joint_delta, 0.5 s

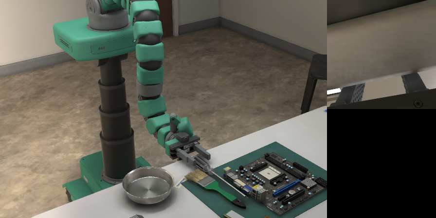R joints -8 33 12 22 -18 -32 1, 757 -51 24, 100 2 2, -2 100 0, 46. Torso joints 393. Camera 1759 -755 846, -77 44 -46, 52 86 -4

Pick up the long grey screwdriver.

R497505497495509501508500
